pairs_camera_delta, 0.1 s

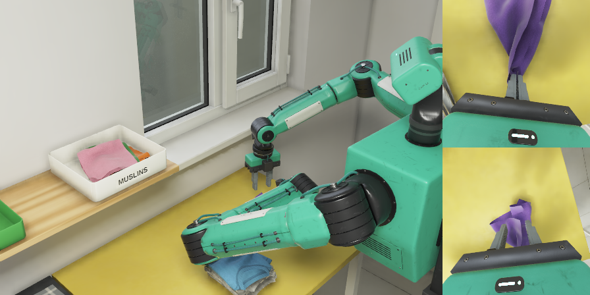R 139 126 1875, 0 87 49, 92 -20 35, 40. L 218 269 1753, -11 71 69, 92 -19 35, 2. Base. Camera 1907, 0 -87 -49

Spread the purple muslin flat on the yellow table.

R: position x=-7 y=+18 z=-9 rotation rx=+0.1 ry=-0.8 rz=-0.2 | L: position x=+0 y=-1 z=+0 grip=+2 | base forward=+0 left=+0 turn_left=+0.0
